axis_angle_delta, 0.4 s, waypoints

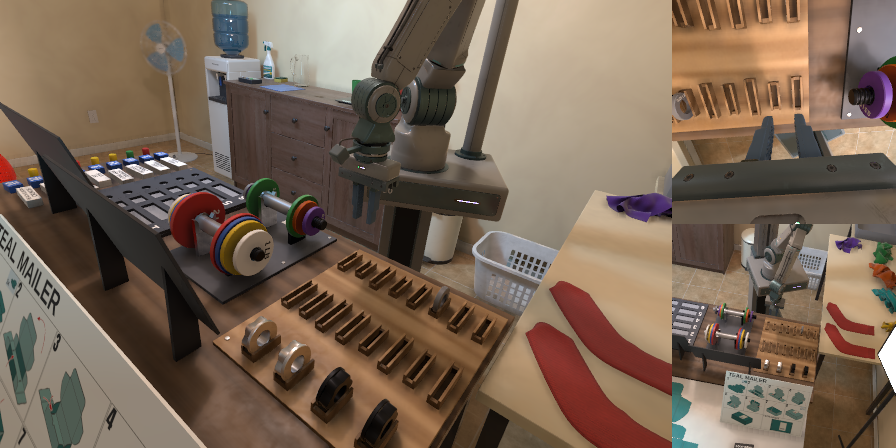R 372 -93 136, -1 1 -100, -45 -89 0, 24. Base. Camera 1057 -20 471, -87 -16 -47, -22 97 7

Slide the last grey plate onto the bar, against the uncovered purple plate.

position: 6.4 12.9 -2.3
base: 0.0 0.0 0.0
